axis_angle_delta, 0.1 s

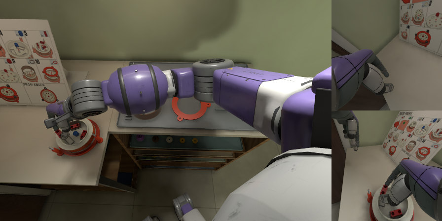R 450 160 88, -16 48 -86, 94 35 3, 14, tips 16 27 124, 16 68 125, 7 45 63, -10 43 56. L 512 364 134, 0 0 -100, -71 -71 0, 9, tips 15 -29 124, 15 -64 125, 7 -43 74, -10 -40 66. Base. Head -29 60. Camera 131 -33 533, 44 -25 -86, -49 -87 0

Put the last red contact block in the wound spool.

right position: -0.1 -0.1 -0.9; rotation: -0.35 -0.41 0.84 2.4; gripper: 0.0; thumb: 0.1 0.8 -0.2; index: 0.0 -0.7 -0.2; middle: 0.0 0.0 0.0; ring: 0.0 0.0 0.0
left position: 0.0 0.0 0.0; rotation: 0.68 0.36 -0.64 0.2; gripper: 0.9; thumb: 0.0 0.0 0.0; index: 0.0 0.0 0.0; middle: 0.0 0.0 0.0; ring: 0.0 0.0 0.0
base: 0.0 0.0 0.0
head: 0.0 -0.1
